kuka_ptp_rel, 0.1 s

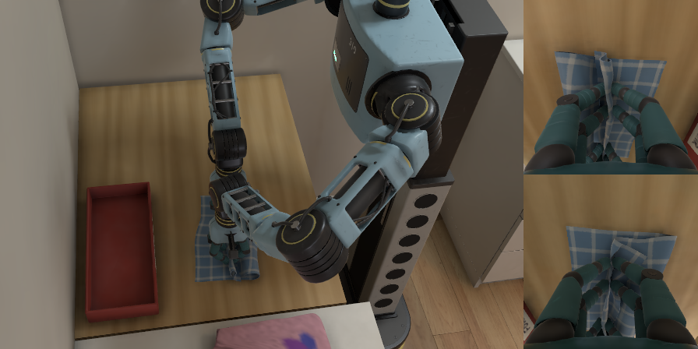R joints 80 3 -123 89 79 -57 -86, 358 27 32, 0 0 -100, -100 2 0, 0, tips 18 -6 132, 19 9 132, -19 6 131, -19 -9 133. L joints 71 43 -112 107 -116 62 73, 374 158 32, 0 0 -100, 100 -2 0, 0, tips 18 6 131, 19 -9 131, -19 -6 131, -19 8 132. Torso joints 759. Base. Camera 493 927 1230, -15 -63 -76, -98 17 5

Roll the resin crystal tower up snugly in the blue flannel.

R: PTP_REL {A1 0.12, A2 0.05, A3 0.22, A4 -0.26, A5 0.33, A6 -0.16, A7 -0.49}
R: SET_thumb({thumb_x 0.0, thumb_y -14.0, thumb_z 4.5})
R: SET_index({index_x 0.0, index_y 16.5, index_z 6.5})
R: SET_middle({middle_x 0.0, middle_y 16.0, middle_z 6.5})
R: SET_ring({ring_x 0.0, ring_y -16.5, ring_z 7.0})
L: PTP_REL {A1 0.18, A2 -0.03, A3 0.19, A4 -0.25, A5 0.41, A6 0.12, A7 -0.40}
L: SET_thumb({thumb_x 0.0, thumb_y 17.0, thumb_z 4.5})
L: SET_index({index_x 0.0, index_y -18.0, index_z 6.0})
L: SET_middle({middle_x 0.0, middle_y -19.0, middle_z 6.5})
L: SET_ring({ring_x 0.0, ring_y 19.0, ring_z 6.5})
